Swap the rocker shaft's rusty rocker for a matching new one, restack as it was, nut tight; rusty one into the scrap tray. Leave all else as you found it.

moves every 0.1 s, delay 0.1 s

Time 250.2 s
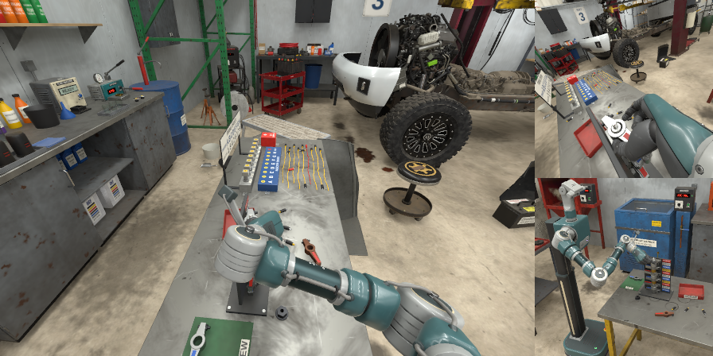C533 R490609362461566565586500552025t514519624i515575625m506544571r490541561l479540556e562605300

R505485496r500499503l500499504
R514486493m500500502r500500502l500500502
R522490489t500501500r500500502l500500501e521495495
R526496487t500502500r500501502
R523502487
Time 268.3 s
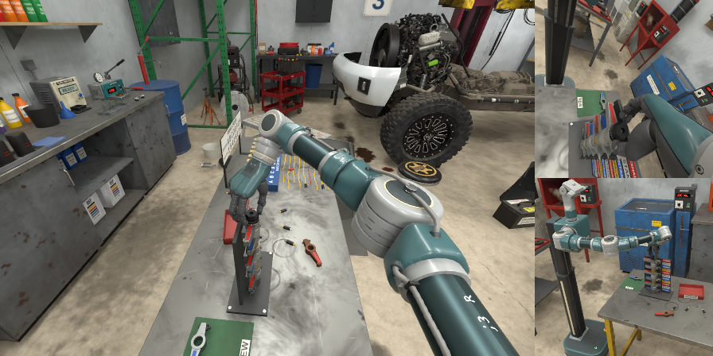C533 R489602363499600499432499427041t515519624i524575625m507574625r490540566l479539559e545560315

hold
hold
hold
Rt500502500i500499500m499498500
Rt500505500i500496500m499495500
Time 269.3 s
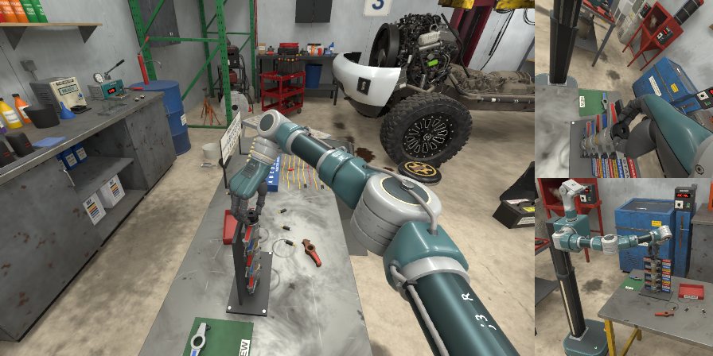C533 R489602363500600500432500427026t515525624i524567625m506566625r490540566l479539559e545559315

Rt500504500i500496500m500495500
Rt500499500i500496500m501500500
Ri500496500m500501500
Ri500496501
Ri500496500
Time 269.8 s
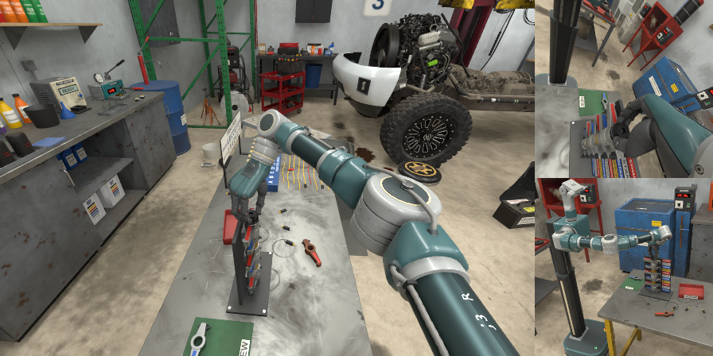C533 R489602363500600500432500427024t515525624i524562626m506565626r490540566l479539559e545559315

Ri500494500
Rt500503499i500497499m500498499
Rt500508499i499496499m500496499r500501498l500501499
Rr500500497l501500497
R499499499500501500500t500508499m500496499r500500497l501500497
R499499499500508500500t501508498i499495498m500496498r500500497l501501497
R500500500500517500500t501510498i499493498m500495498r500500497l501501497
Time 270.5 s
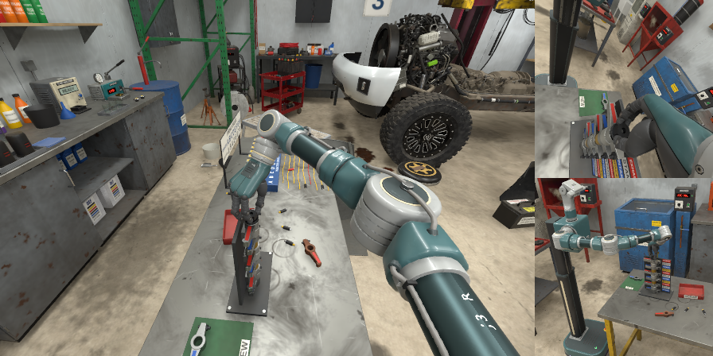C533 R489602363500600500430500428020t515527624i524560626m506564625r490540563l479539556e546559315

R501500500500533500500t501511497i499493497m500494497r500500497e541501495
R501500501501549499500t501512497i498492497m500493497r500500497l500500498
R501500501501556500500t501513496i498491497m499492497l500500498
R501499501501556501500m499491497r500501497e548486484
R501499501501551501500l500501498e536475484
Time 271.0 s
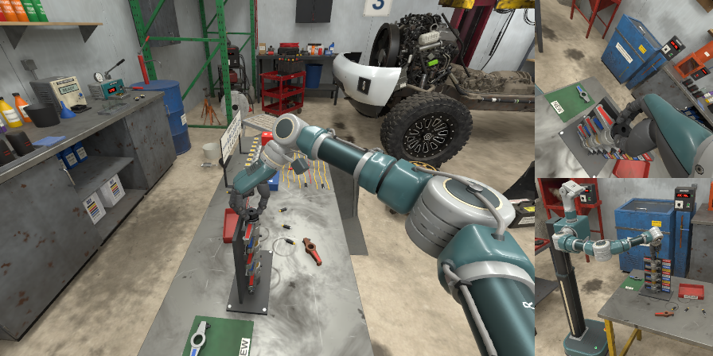C533 R489601364500600500400500495019t515529624i524561626m506565625r490540559l479540553e572555309

R501499501501545501500t501511497i498489496m500490496
R501499500500541501500
R502499500500540500500t500511497r499501499l500501499e502468493
R502499500501540499500
R502499500501540499500e491483500
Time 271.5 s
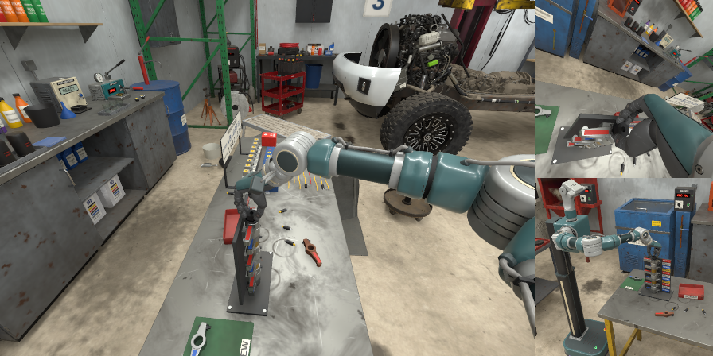C533 R489602363499600499427500568019t516529624i525561626m507565625r490541556l478541551e577541304

R503499499500543500500r500502499e489507507
R503499499500548500500
R503499499500553499500
R503499499500557499500
R503499498500559499500
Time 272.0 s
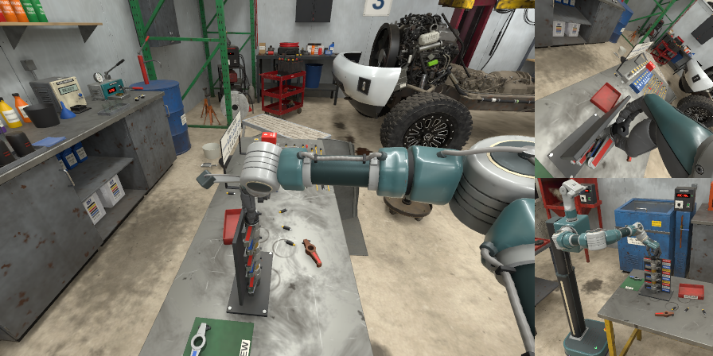C533 R489602363499600500514501599019t516529624i525561626m507565625r490543555l478542550e564540308

R503499497500559499500e446500511
R503499497500559499500e444499507
R503499496499559499500
R503499496499558499500
R502500495499558499500
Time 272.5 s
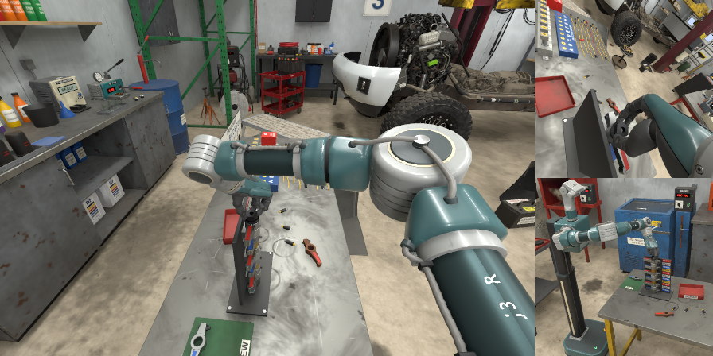C533 R490602364499600501589501545019t517528624i525560625m507564625r490543555l478542550e538543312

R502500494499551499500e453509498
R501500494499540499500t498514496i498492497m499493497e459498494
R500499495499524499500e471498494
R500499495499510500500e485502498
Re494502499
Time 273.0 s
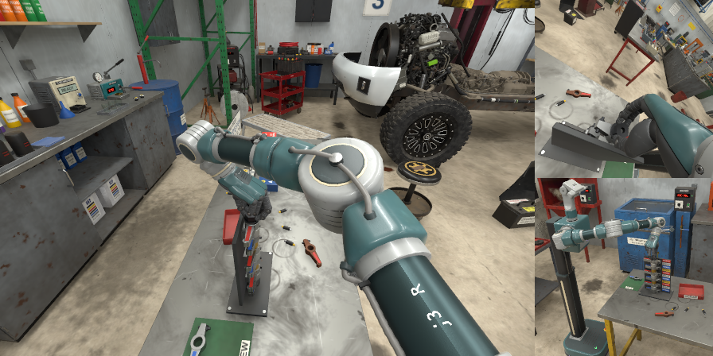C533 R490602364500600500597500476019t517527624i525559625m506563624r490543555l478542550e522544310

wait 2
Rt497514496i498494498m500495498
Rt498507498i499497499m500498499
R499499495499499499500t500499500i501500500m499500500
Ri500501500m500501500
R499499495500497499500t500499500i500501500m500502500
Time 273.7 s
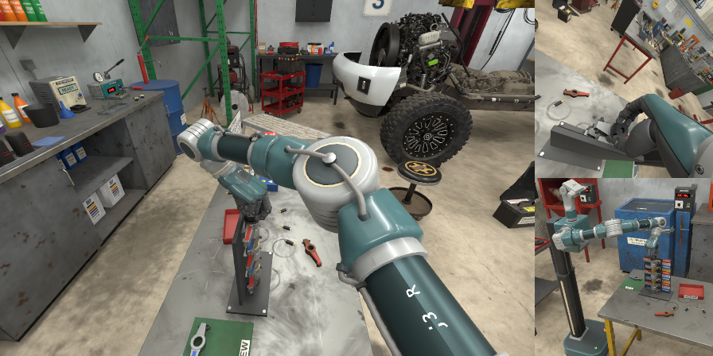C533 R490602364500600500597500476023t518525624i526562626m506564625r490543555l478542550e522544310

R499500496500490500500t499498500i499502500m500503500e507504503
R500500498499481500500t499497500i499502499m500504500e517506504
R500500498499465500500t498492500i499512499m500509500r500499502l500500503e531507506
R499499499501451500500t498491500i500514500r500498506l500499503e538490503
R500499499501445500500t498495500i499510500r500498504l501498506e542479498
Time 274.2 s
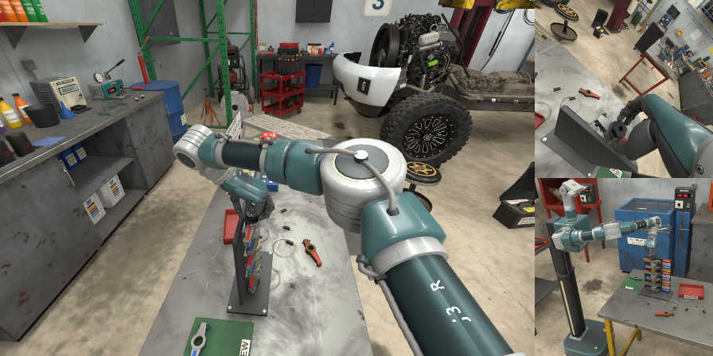C533 R490602364500600500594500535043t516516624i525575625m506573625r490542559l478541553e534543312

R500499498500443499500t499501500i499502500m500502501r500498507l500499503
R500500499500443500500l501498503
R500499499500443500500r500499504l501499503
R500499499500443500500r500500502l501499503
R499499499500444500500e549507489
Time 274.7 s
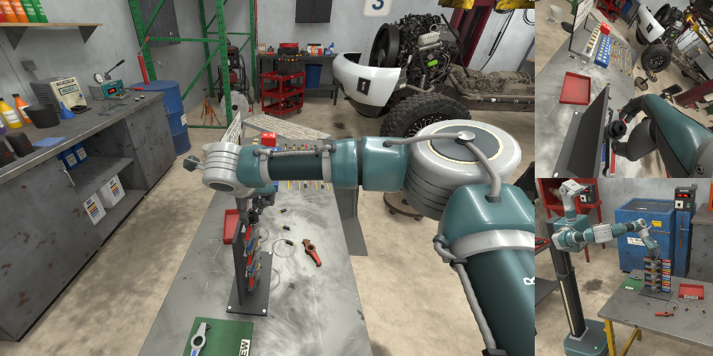C533 R490602364500600500515500599041t515518624i524575625m506574626r490540566l479539559e560538309

R499500499500447500500l500500501
R499500499500449500500e536513490
R499500499500453501500
R499499500500458501500
R499500500500461501500
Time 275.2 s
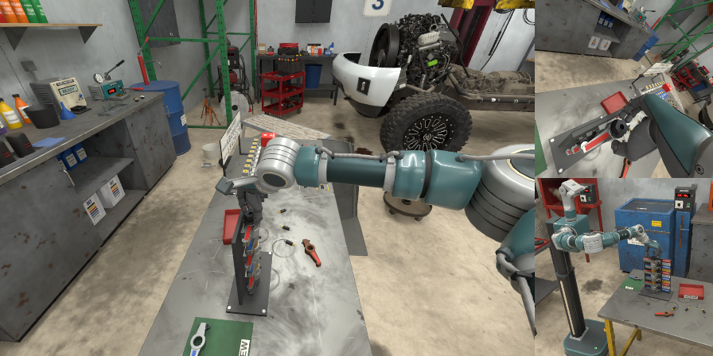C533 R489602363500600500439500579041t515518624i524575625m506574626r490540566l479539559e577545305

R499500500500461500500
R500501500500461500500e498521504
R499500499500460500500
R499500499500457500500
R498500498500452500500e469520514
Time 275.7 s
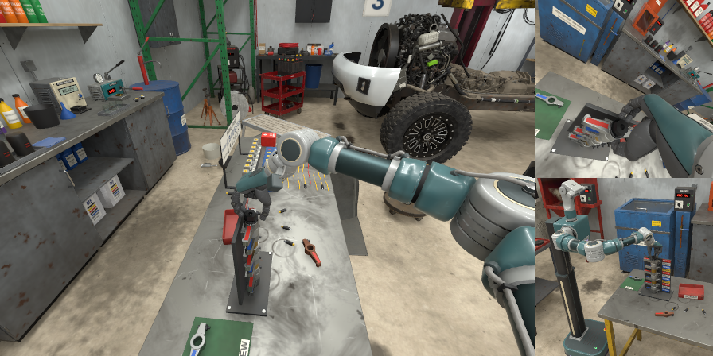C533 R489602364500600500402500517041t515518624i524575625m506574626r490540566l479539559e574556308

R499501498500448500500
R498500498501445500500
R498500498500451500500
R498499498500461499500
R500499498500476499500e462494503
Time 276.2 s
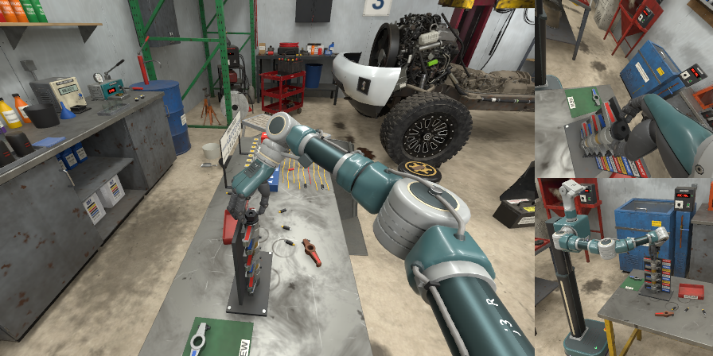C533 R489602363499600499424499435041t515518624i524575625m506574626r490540566l479539559e549560314

R500499498501490499500
R501500498
hold
hold
hold
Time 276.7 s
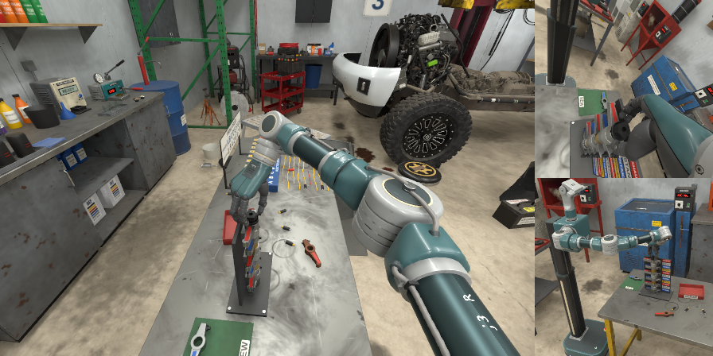C533 R490603364499600500430499429041t515518624i524575625m506574626r490540566l479539559e545560315

hold
hold
R499500499
hold
hold
Rm500499500
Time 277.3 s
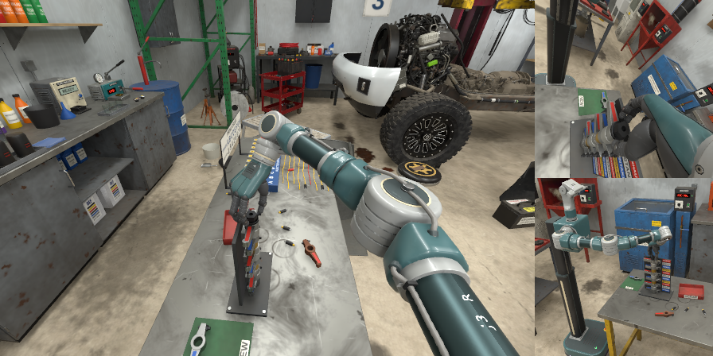C533 R490603364500600500430500429041t515518624i524575625m506574626r490540566l479539559e545560315

Rt500505500i500496500m500495500
hold
Rt500505500i500496500m501495500
Rt500504500i500496500m501495500
Rt499504500i500496500m500495500
Rt499504500i500496500m500499499
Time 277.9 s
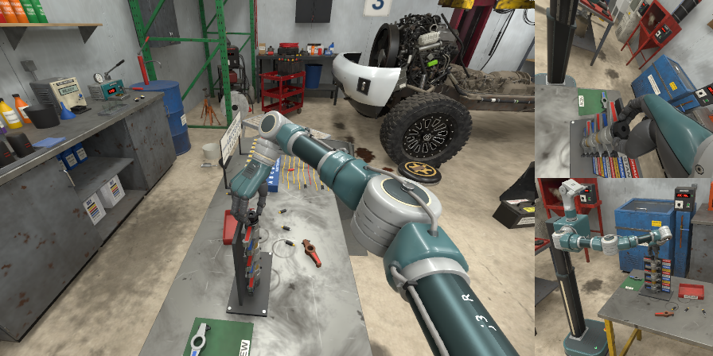C533 R489603364500600500430500429028t515525624i524568625m507568626r490540566l479539559e545560315

Rt500504500i500496500
Rt500505500i500496500m500500499
Rt500505500i500496500
Rt500502499i500499500m500498499
Rt501508498i499497499m500495499r500500498l500501499
Rt501514495i499495498m500492497r500500497l501500497
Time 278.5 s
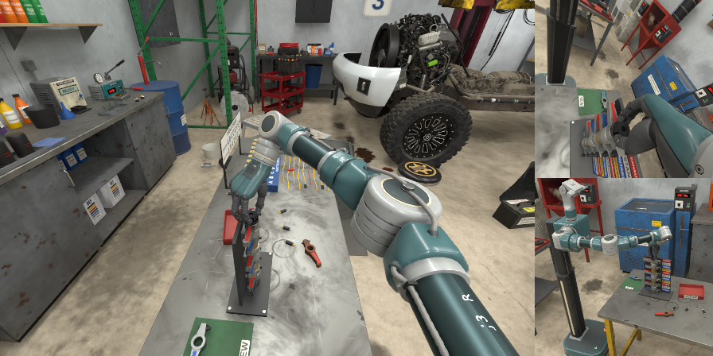C533 R490603364500600500430500429021t515529624i524565625m506567625r490540565l479539558e545560315

R498499498500505500500t501513496m500494498l501500497
R497499498500513500500t501510498m500495499r500500497l501500497
R497499499500528500500t501511497i499495499r500500497e533501496
R498499499500544500500r500500497l500500498
R499499499501553500500t500512497r500500497l500500498
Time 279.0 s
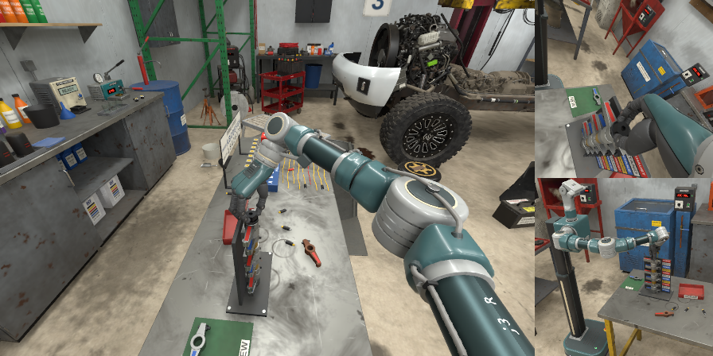C533 R489602364500600500408500461021t516530624i524564625m507567625r490540561l479539555e559559313

R498499500501554500500t500513496i499493498m499494498l500500498e548489485
R498499500500551501500t500515496m499493498r500501497l500501498e535476486
R498499500500546501500
R499499501501542501500l500501499
R499499501501540501500r499501499l500501499e503468493
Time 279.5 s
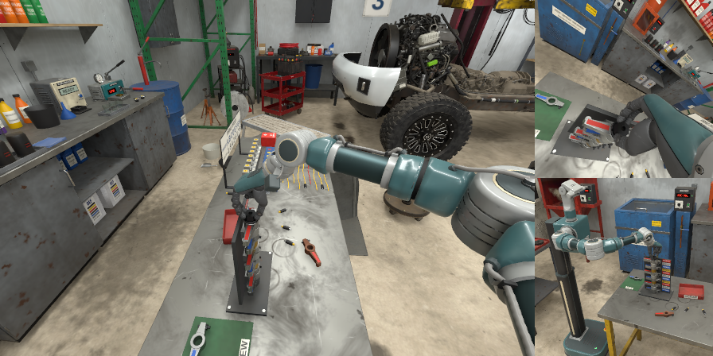C533 R489602364500600500412500547020t515530624i524564625m506566625r491541557l479540552e577548306

R499499501500539500500
R499499501500538500500e490477499
R500499501500541500500r500502499l500501499e489500505
R500499501500546500500e483510510
R500499501500551500500
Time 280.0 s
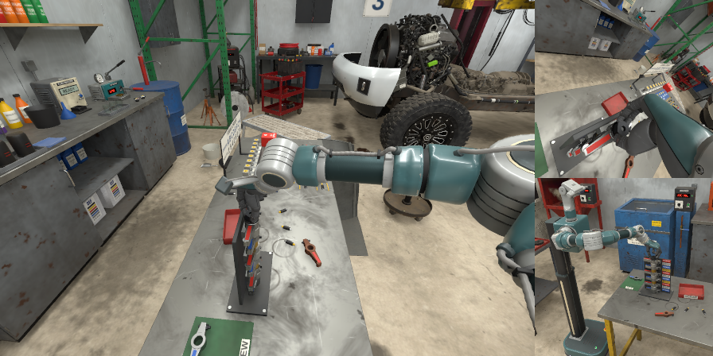C533 R489602364499600499468500595020t515530624i524563625m506566625r490543556l478542551e572541306

R500499500500555500500
R500499500500557499500
R501499500500558499500e447497511
R501499499500558499500e444498508
R501499498500558499500e445502505
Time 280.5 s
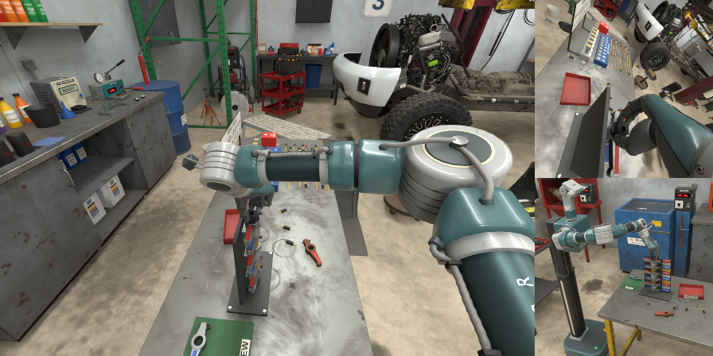C533 R489602364500600500573500569020t515530624i524563625m506566625r490543556l478542550e549539312

R501499498500558500500
R501499498500558500500
R502500496499554500500e455518499
R501500496499543500500e460506495
R501500496499530500500e468499493
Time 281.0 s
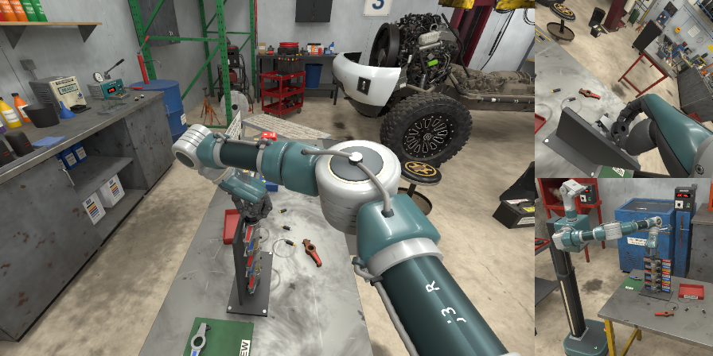C533 R489603364500600500599500483020t516530625i524563625m506566625r490543556l478542550e525545311

R500499496500515500500
hold
hold
Rt500510497i499496499m500496498
Rt500502500i500499500m500499500
R500500496500497500500t500499500i500501500m500501500
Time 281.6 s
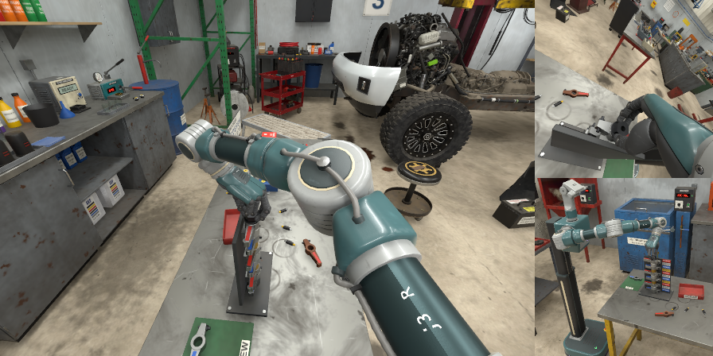C533 R489602364501600500597499474021t516529625i525564625m506566625r490543556l478542550e520545310

R500500496500496500500t500499500i500502500m500502500
R500500497499490501500t499499500i500502500m500503500e508503502
R500501498499480501500t499499500i500502500m500503500e517507506
R501501499500464500500t498494499i499506500m500506500r500499502l500499501e532506507
R500500500501451500500t498491499i499508500m500507500r500497503l501498505e539489503
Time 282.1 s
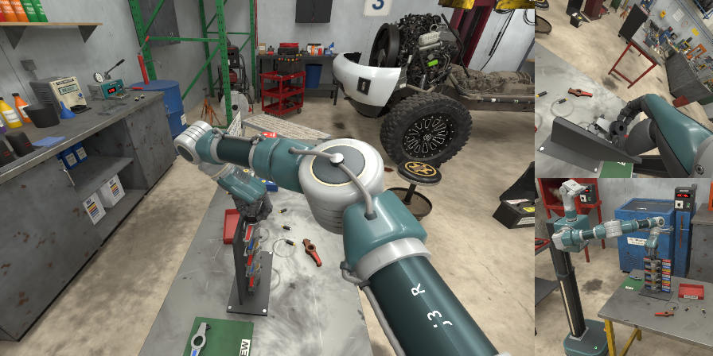C533 R489602364500600500600500496028t517525625i525567625m506569625r490543556l478542551e529545312

R500498499501444500500m500504500r500498506l500499504e542476498
R500498498500443500500t499497500r500499504l501498504
R499500498500443500500l501499504
R499500499500443500500t500501500r500500502l501499504
R499499499500443500500r500500502
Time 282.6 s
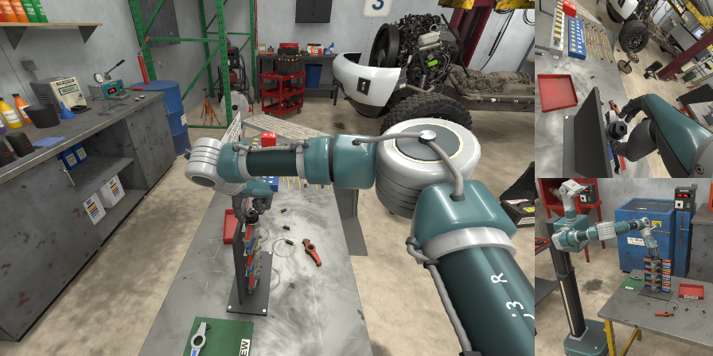C533 R489602364500600500554500584042t515518624i524575625m506574625r490541562l479539557e554538311

R499499499500444500500r500500502e550507490
R499500499500447500500r500500502l500500501
R499500499500449500500r500500502
R499500500500453500500r500500502e528516492
R500500500500458501500
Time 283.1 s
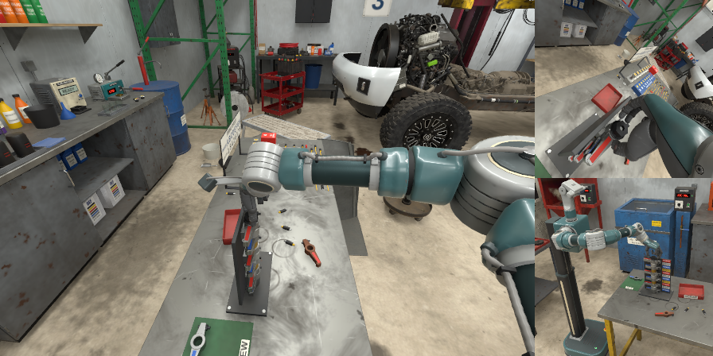C533 R489603364501600500459500591041t515519624i524575625m506574625r490540565l479539559e575543306

R499500500499461501500
R499500500500461500500
R499500500500461500500e498521504
R500500499500460500500
R499500499500456500500
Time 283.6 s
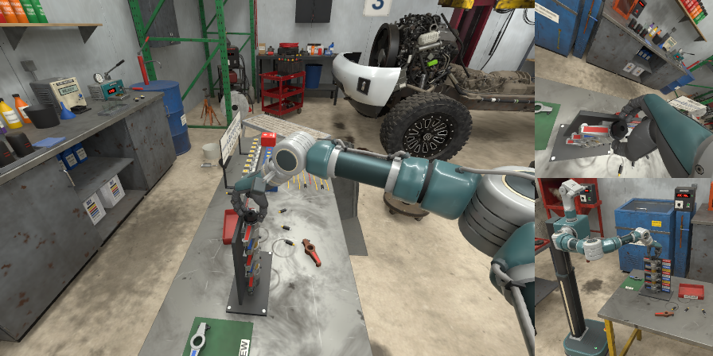C533 R489602364500600500406500533041t515519624i524575625m506574625r490540566l479539559e576554307

R499501498500452500500e469520514
R498501499500449500500
R498500499500446500500
R498500498500450500500
R499499497500461499500
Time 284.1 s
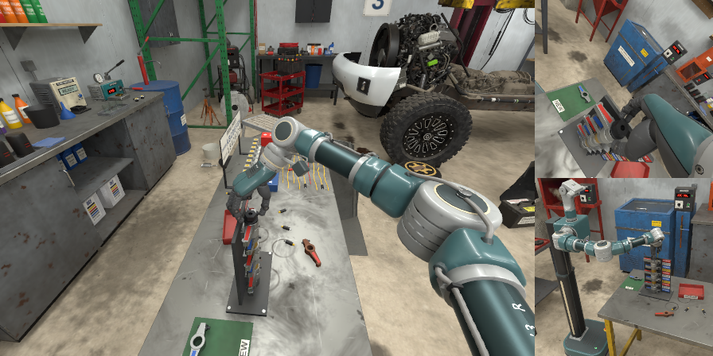C533 R489603364499600499412499452041t515519624i524575625m506574625r490540566l479539559e552561314

R500499497501476499500
R500499497501490499500
hold
hold
hold
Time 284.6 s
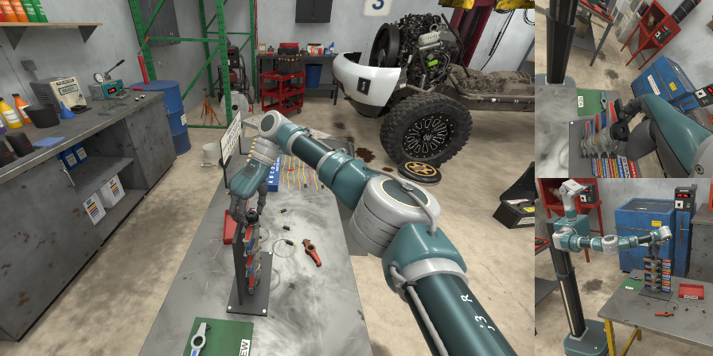C533 R489602364499600500430499429041t515519624i524575625m506574625r490540566l479539559e544560315

hold
Rt500503500i500496500m500497500
Rt500505500i500495500m500495500
Ri500495500m500495500
Rt500504500i500495500m500495500
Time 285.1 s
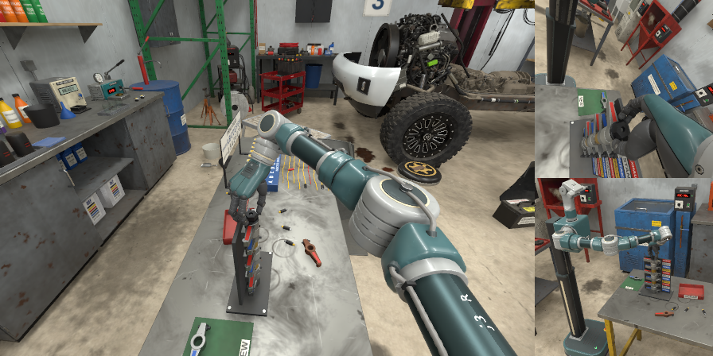C533 R489603364500600500430500429034t515522624i524571625m506571625r490540566l479539559e544560315

Rt500504500i500495500m500495500
Rt500504500i500495500m500495500
Rt500504500i500494500m500499500
Rt500499500i500494500
Rt500501500i500499500m500498500
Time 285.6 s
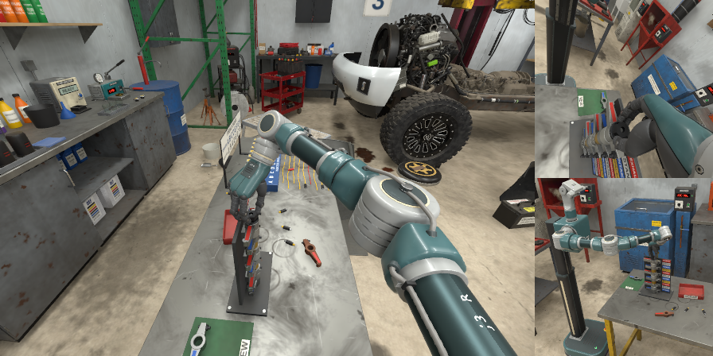C533 R489602364500600500430500429025t515526625i524564626m506567626r490540566l479539559e544560315

Rt500507499i499497499m500495499r500500499
Rt501512497i499495498m500493498r500500497l501500497
Rm500493497
R500500499500502500500i499495498r500500497
R500500499500509500500t500511497m500492497r500500497l501500497
R501500499500519500500
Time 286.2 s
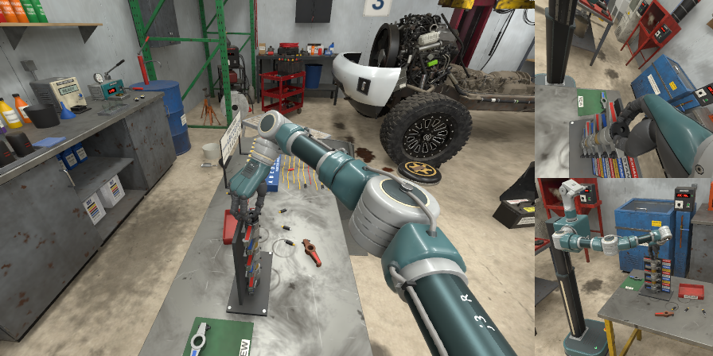C533 R489602364499600499426499433023t515527624i524563625m507567626r490540562l479539556e547560315

R501500499501536499500t501512497i499494498m499491497r500500497
R501500499501550499500t501514496i499493498m499490496r500500497l500500498
R501500500500555500500m499489496
R501499500500554501500t502514496r499501498l500501498
R501499500501549500500
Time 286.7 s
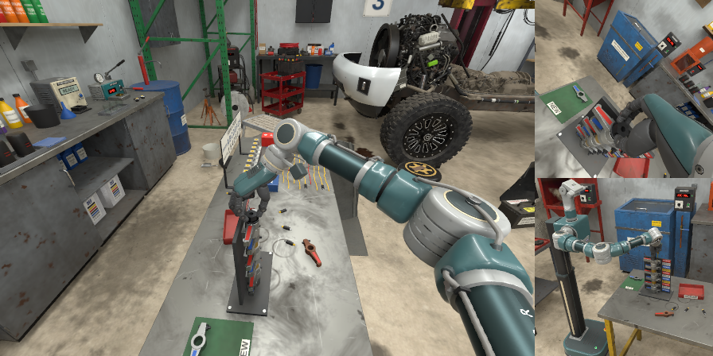C533 R489603364500600499400500500022t515528624i524563625m506568626r491540558l479539553e572562309

R501499499501544500500e520447487
R501499499500541500500r500501499l500501499
R501499499500541500500
R500499499500540500500t500512497i498491497m500492497r500501499
R501499499500540500500e491487501
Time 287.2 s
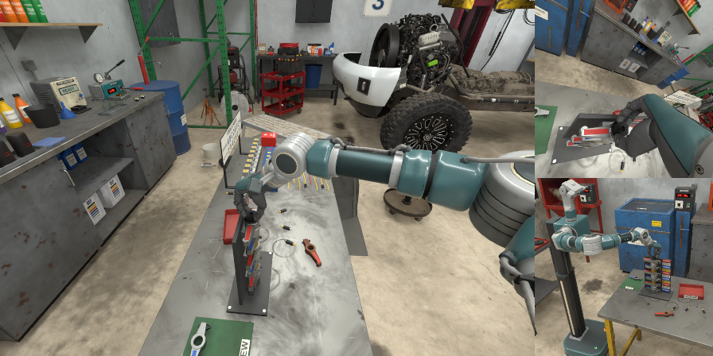C533 R489603364500600500429500570020t516529624i525563625m506565625r490541557l479541551e576540304

R501499499500545500500e487508508
R501499499500550500500r500501499l500501499
R501499499500555499500
R501499499500557499500
R501499499500558499500
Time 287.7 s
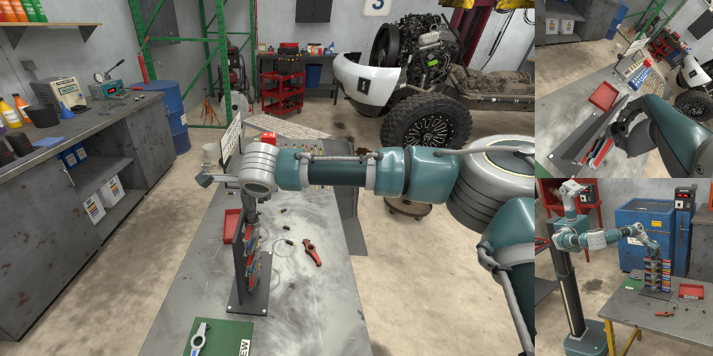C533 R489603364499600499509501600020t516529624i525563625m506565625r490542556l478542551e563540309

R501499498500558499500e445498510
R501499498500558499500e444498506
R501499497500558499500
R501499497500558499500
R502500497499557499500
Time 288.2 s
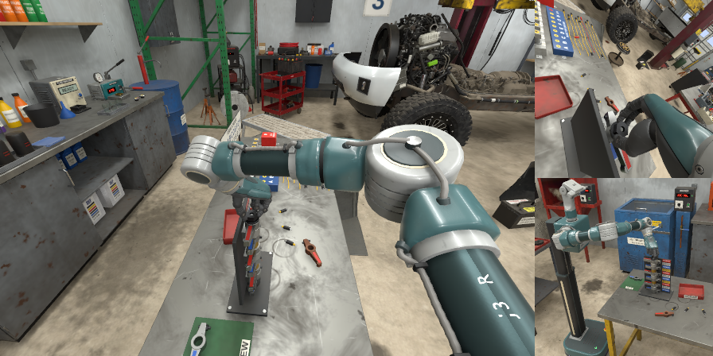C533 R489603364499600501592500540020t516528624i525563625m506564625r490543556l478542550e536543312

R501500496499548500500e457510497
R501500496499536500500t499514496i498493498m500494498e463497493
R500499496500521500500e475496494
R500499496
hold
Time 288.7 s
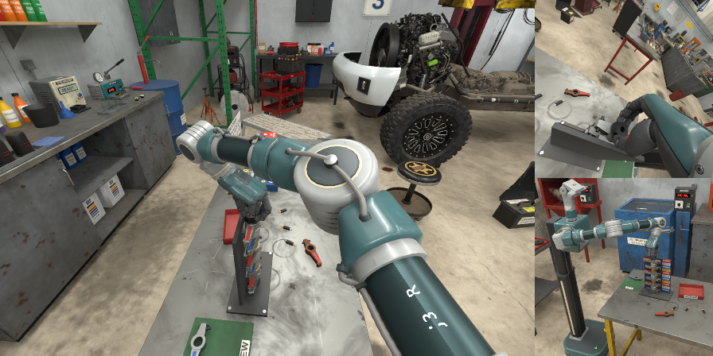C533 R490603364500600500597500475020t516528624i524562625m506564625r490543556l478542550e522544310

hold
Rt499513496i499495498m500495498
Rt500505499i499498500m500498500
R500500496500498500500t500499500i500501500m500501500
R500500496500496500500t500499500i500501500m500501500
R500500497499490500500t499499500i500501500m500502500e507505502
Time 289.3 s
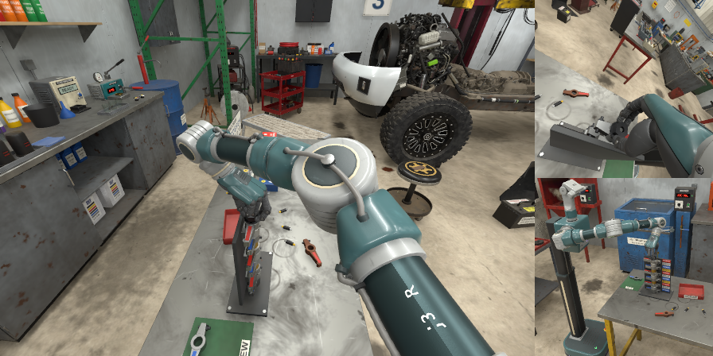C533 R490603363500600501597500477024t517525625i525564625m506564625r490543556l478542550e522544311

R500500498499481500500t499499500i500502500m500503500e516508505
R500500499500465500500t499497500i500505500m500505500e531506506
R499499500501450500500t498493500i500511500m500508500r500497503l500499501e539489502
R500498499500443500500i499509500m500507500r500498506l501498505e542478498
R500499498500443500500t499497500i499505500r500499505l501497505
